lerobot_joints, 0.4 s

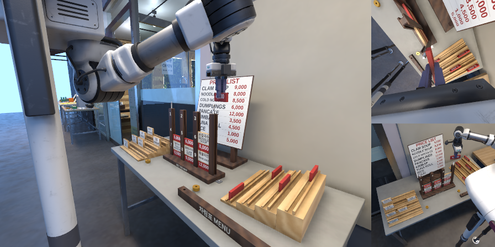R joints 65 109 -75 109 -68 96 -25, 679 -46 374, 1 0 -100, 96 -28 1, 9. Torso joints 656. Base. Camera 131 -537 391, 59 79 -18, 80 -60 -1
{"j1.pos": 64.6, "j2.pos": 108.8, "j3.pos": -75.3, "j4.pos": 109.3, "j5.pos": -67.9, "j6.pos": 96.4, "j7.pos": -25.1, "grip.pos": 8, "t1.pos": 655.9, "forward.pos": 0.0, "left.pos": 0.0, "turn_left.pos": 0.0}

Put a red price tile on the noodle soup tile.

{"j1.pos": 56.8, "j2.pos": 108.3, "j3.pos": -74.9, "j4.pos": 113.1, "j5.pos": -67.5, "j6.pos": 95.8, "j7.pos": -30.1, "grip.pos": 0, "t1.pos": 655.8, "forward.pos": 0.0, "left.pos": 0.0, "turn_left.pos": 0.0}
